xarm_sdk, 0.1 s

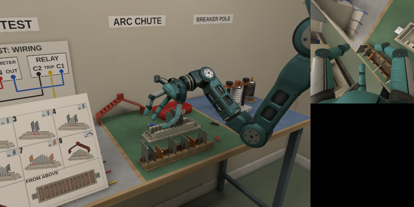R 484 179 1013, 27 64 -72, -28 -66 -69, 71, tips 0 -44 152, 38 22 152, -38 22 153. Base. Camera 41 744 1361, 57 -73 -38, -79 -62 -1
arm.set_servo_cartesian([484.3, 179.0, 1012.9, -136.0, 0.2, -23.0])
arm.set_gripper_position(409)
arm.move_thumb(0.0, -44.1, 152.5)
arm.move_index(37.9, 21.9, 152.1)
arm.move_middle(-37.9, 21.9, 152.7)
base.move(0.0, 0.0, 0.0)

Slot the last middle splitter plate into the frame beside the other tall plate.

arm.set_servo_cartesian([477.1, 228.0, 998.6, -135.7, 0.2, -22.9])
arm.set_gripper_position(412)
arm.move_index(37.9, 22.6, 152.1)
arm.move_middle(-37.9, 22.6, 152.8)
